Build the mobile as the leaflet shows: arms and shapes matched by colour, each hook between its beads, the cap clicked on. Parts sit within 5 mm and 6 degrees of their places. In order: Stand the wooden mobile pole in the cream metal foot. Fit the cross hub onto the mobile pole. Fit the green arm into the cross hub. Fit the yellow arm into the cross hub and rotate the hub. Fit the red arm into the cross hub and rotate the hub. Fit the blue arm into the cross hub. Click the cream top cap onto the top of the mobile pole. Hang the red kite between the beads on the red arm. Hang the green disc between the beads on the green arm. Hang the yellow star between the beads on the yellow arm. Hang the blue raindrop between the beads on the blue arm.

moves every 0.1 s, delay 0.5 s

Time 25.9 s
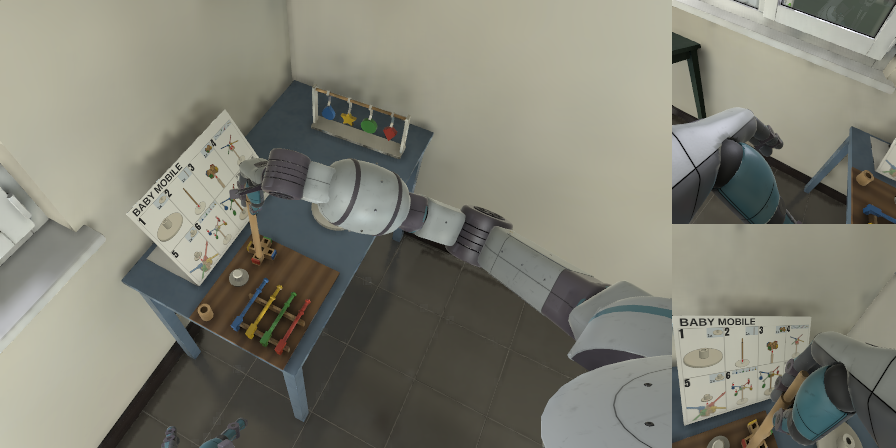C557 R455737419480598493469500595004t520544653i535571656m508566653e584727389 L437762294505572569597480513119t521514652i530370654m506370654e510762164

R538503538500510499500t505518494i496485494m500498499e524496506
R537502539501510500500e523495506
R538503539501510500500e524495505
R538505538500509500500e522496504
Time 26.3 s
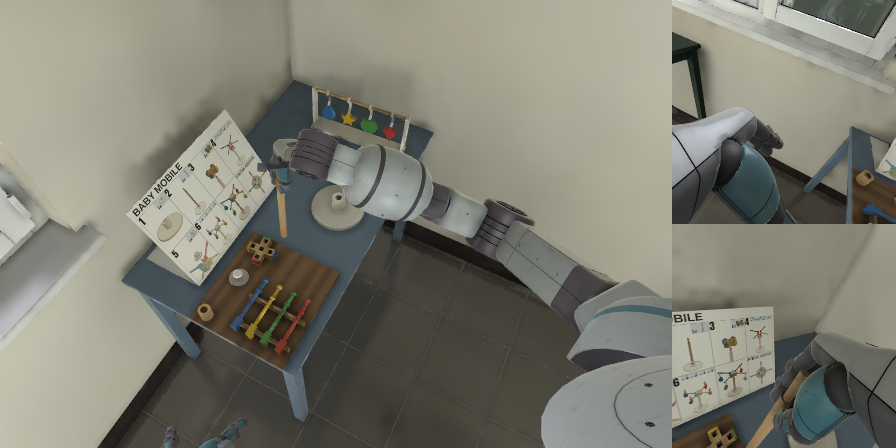C557 R471737436479598496484501599004t520544653i535571656m508566653e596726392 L436762294505572569597481513119t521514652i530370654m506370654e510762164

R535505536500508500500e519496504
R531507531500507499500e517496503
R521508522501505499500
R513510513501503500500
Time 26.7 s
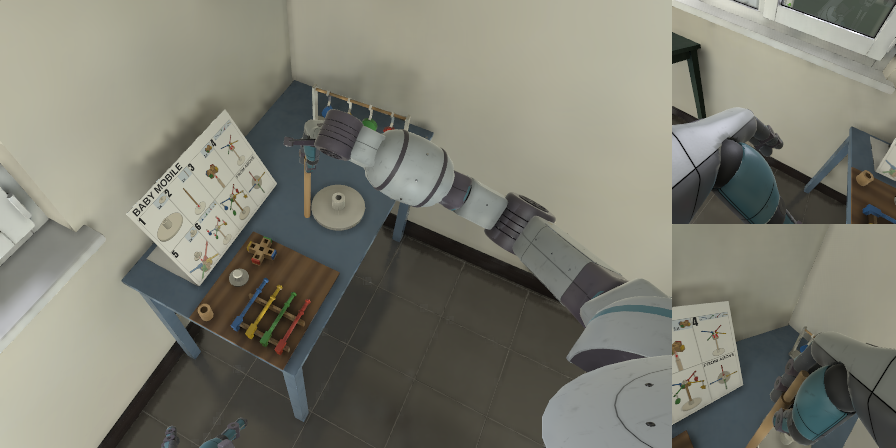C557 R487739453479598499499500600004t520544653i535571656m508566653e606724394 L436762294505572569597480513119t521514652i530370654m506370654e510762164

R505508505
hold
Rt506518494i495484493
hold
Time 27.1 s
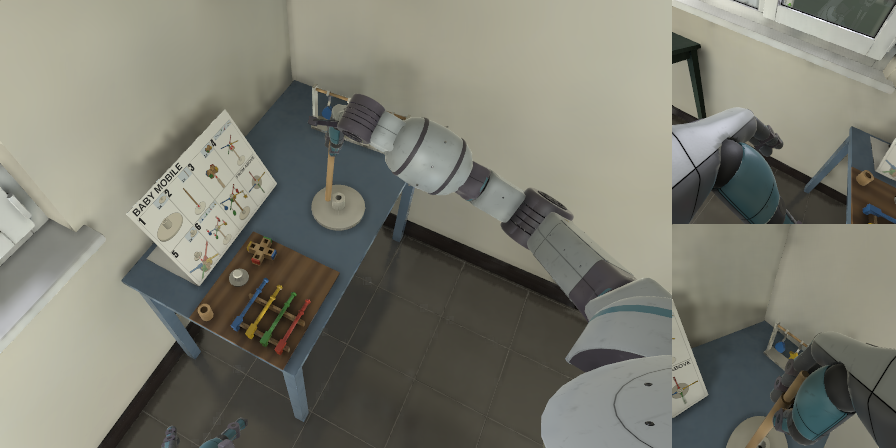C557 R502742467479598501510501599004t520544653i535571656m508566653e613722395 L437762294505572569597481513119t521514652i530370654m506370654e510762164

hold
R501501499501500498500i497484494m501499500
R501503498502500497500
R501503497502500497500
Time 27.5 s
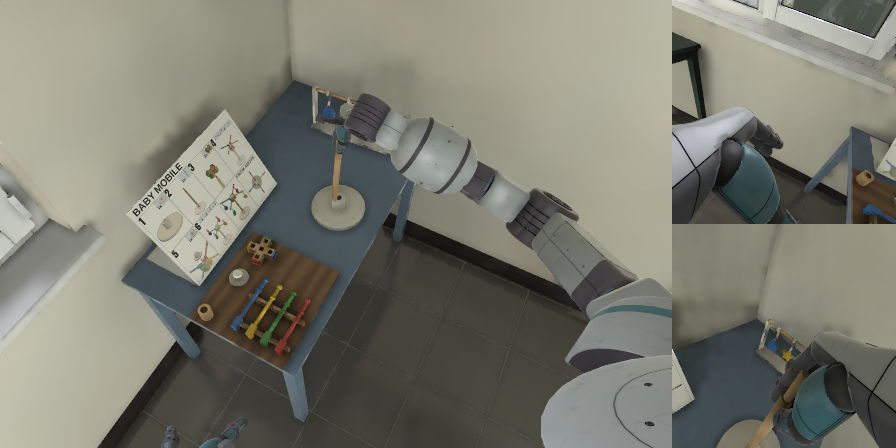C557 R504744469479598502512500599004t520544653i535571656m508566653e614723395 L436762294505572569597481513119t521514652i530370654m506370654e510762164

R500503497502500497500
hold
Ri496483493
hold
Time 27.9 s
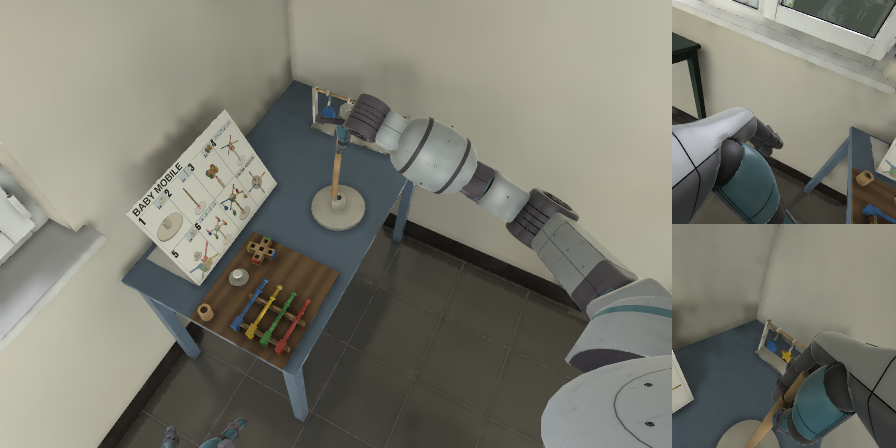C557 R504744469481598503512499599004t521544653i534572655m508566653e614723395 L436762294505572569597481513119t521514652i530370654m506370654e510762164

hold
R500500500500500499500
R500500499500500497500
R499501499500500497500
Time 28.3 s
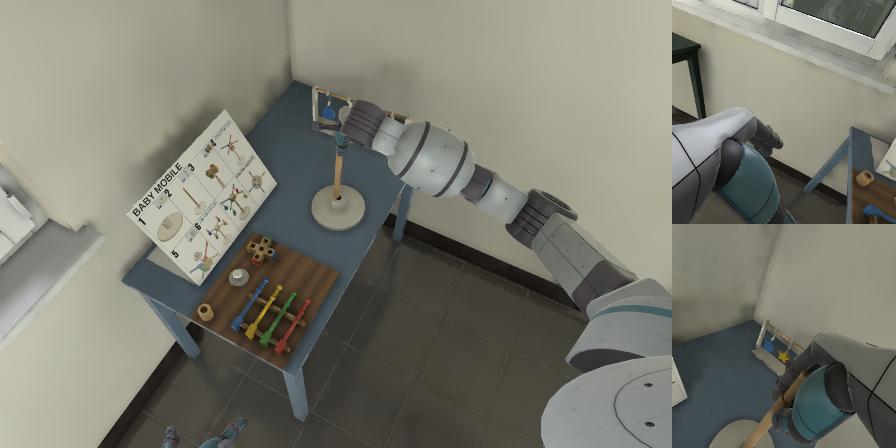C557 R504746468484599505512496599004t521544653i535572655m509566653e614723395 L436762294505572569597481513119t521514652i530370654m506370654e510762164

R499503500
R500504500
R501504500
R501504500
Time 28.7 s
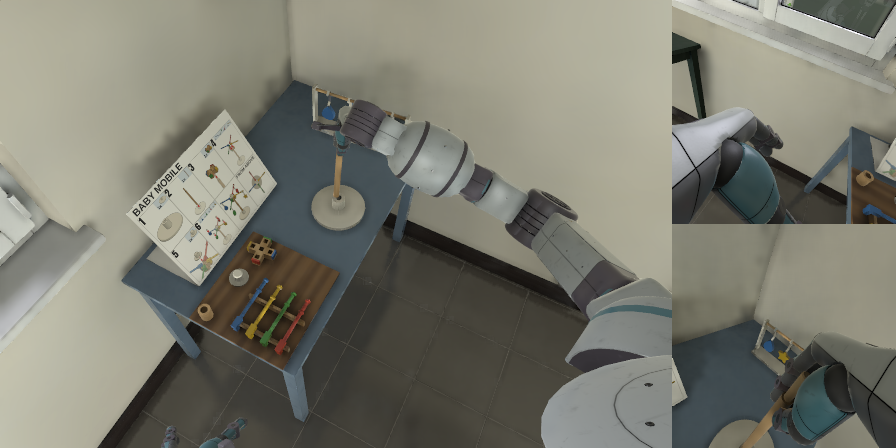C557 R504746468485599505512496599004t521544653i535571655m509566653e613723395 L436762294505572569597481513119t521514652i530370654m506370654e510762164

R501504501i495483493m500501500
R500504501
R500504501
R500504501
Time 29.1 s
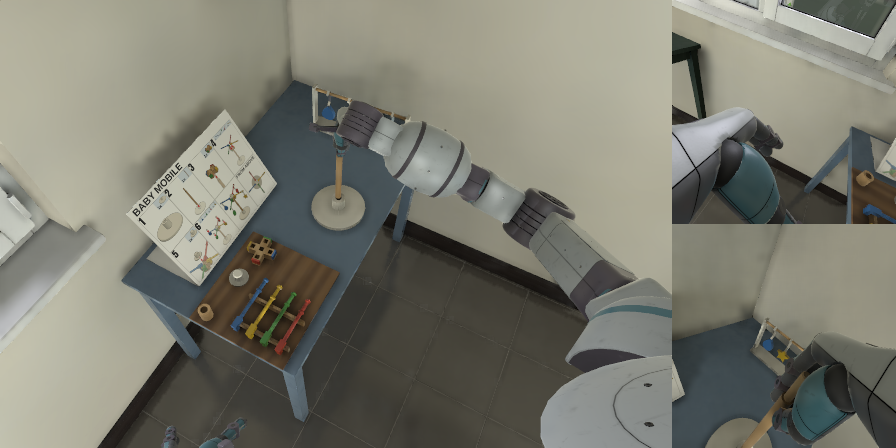C557 R504747468487599505512496599004t521544653i535571655m509566653e613723395 L436762294505572569597481513119t521514652i530370654m506370654e510762164

R500503500
R500503499
R500504499
R500505500
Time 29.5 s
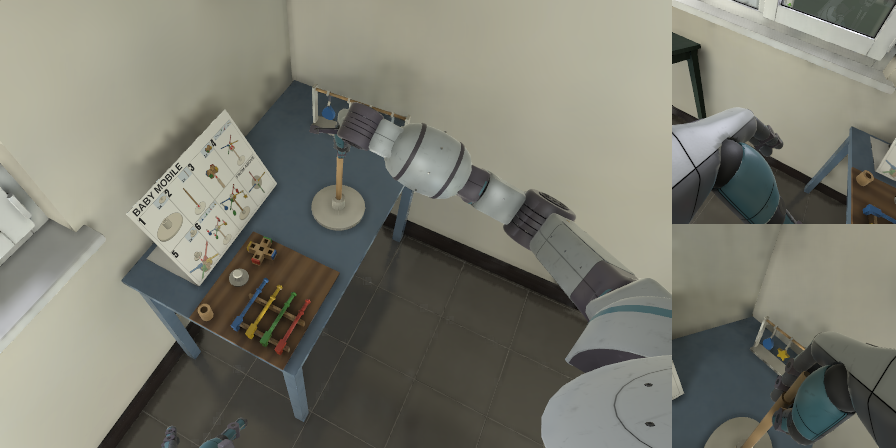C557 R504748468487599505512496599004t521544653i535572655m509566653e613724395 L436762294505572569597481513119t521514652i530370654m506370654e510762164

R500506500
R500505500
R500505500
R500505500
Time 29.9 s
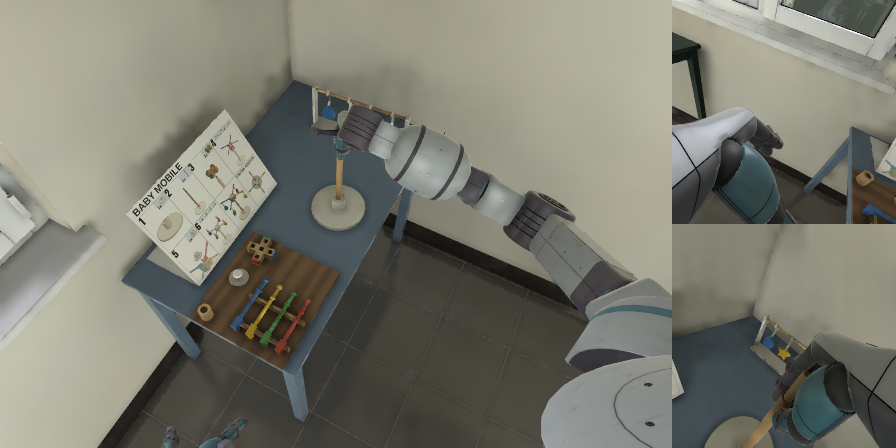C557 R504750468487599505512496599004t521544653i535572655m509566653e613724394 L436762294505572569597481513119t521514652i530370654m506370654e510762164

R501505500
R501505500
R500505500
R500505500
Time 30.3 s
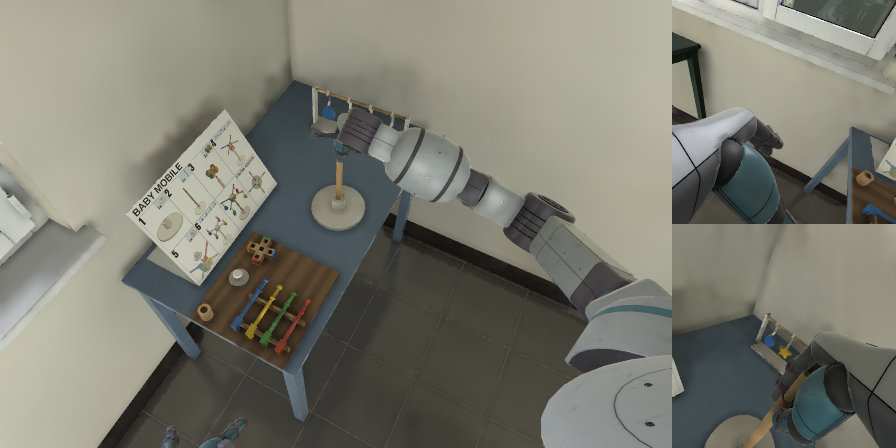C557 R504752469487599505512496599004t521544653i535572655m509566653e613725394 L436762294505572569597481513119t521514652i530370654m506370654e510762164

R500505500
R500505500
R500505500
R500504500
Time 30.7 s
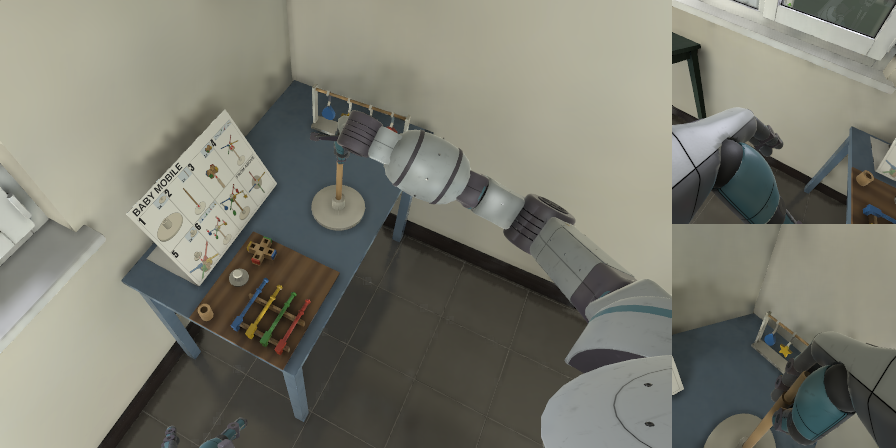C557 R504755468487599505512496599004t521544653i535572655m509566653e613726393 L436762294505572569597481513119t521514652i530370654m506370654e510762164

R500505500
R500504500
hold
R500500500
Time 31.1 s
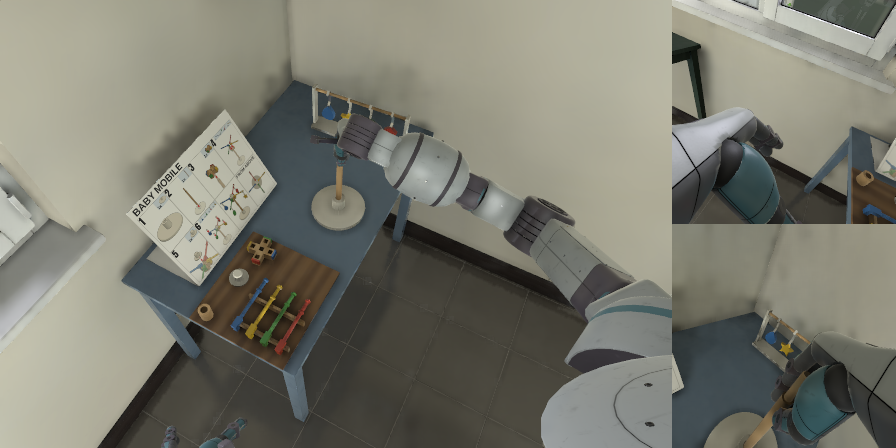C557 R504757468487599505511496599004t521544653i535572655m509566653e613727393 L436762294505572569597481513119t521514652i530370654m506370654e510762164

hold
hold
hold
hold
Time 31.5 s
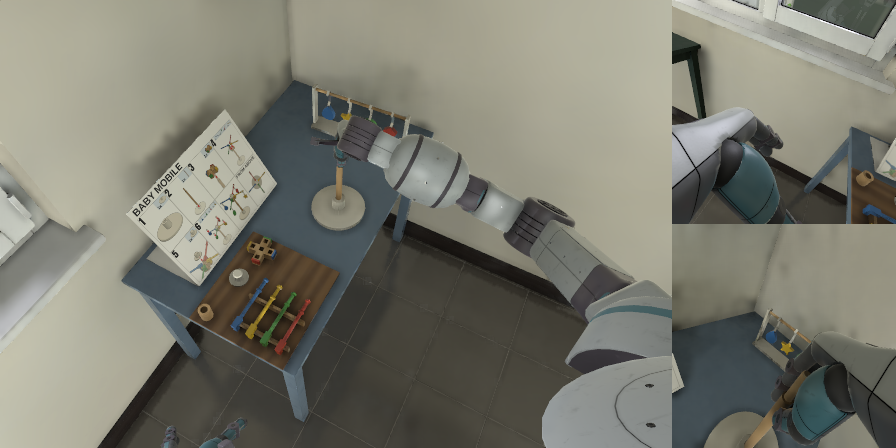C557 R504758468487599505512496599004t521544653i535572655m509566653e613727392 L436762294505572569597481513119t521514652i530370654m506370654e510762164

hold
Rt503510497i498491497
Rt500501500i500499500
Rt500499500i500501500
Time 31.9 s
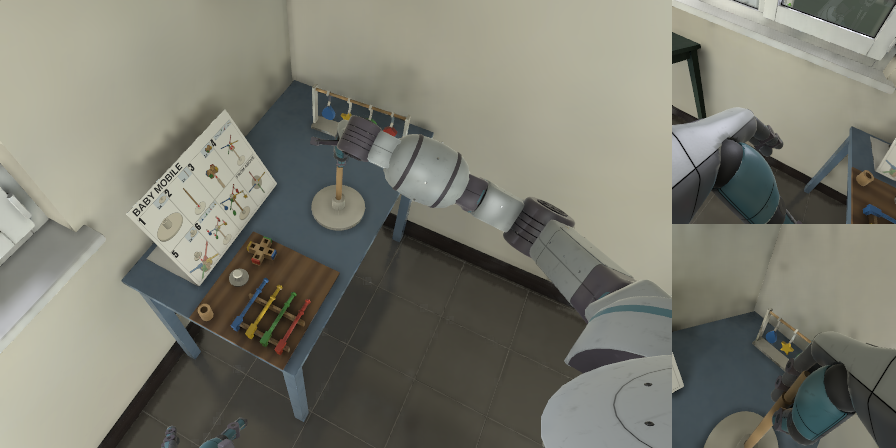C557 R504758468487599505512496599005t521544653i535572655m509566653e613727392 L436762294505572569597481513119t521514652i530370654m506370654e510762164

Rm500501500
Rt500499500m500502500
Rt500499500i499500500
Rt500496499i499504499m500506500
Rt501491500i500510499m500514501
Rt501488500i499511499m500516501
Rt501493501i499506500m500510501
Rt500499500
Ri500499500
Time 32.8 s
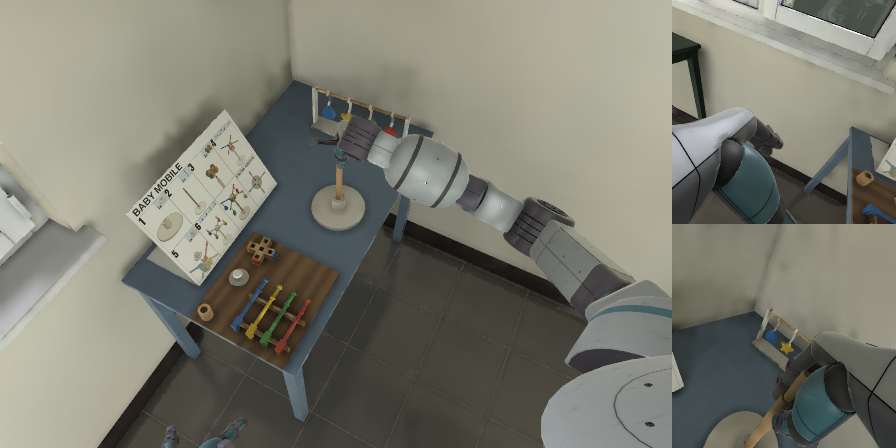C557 R504758468487599505512496599010t521541653i535574656m509568653e613727392 L436762294505572569597481513119t521514652i530370654m506370654e510762164

hold
hold
hold
R500486500t500496500i500503500m500503500
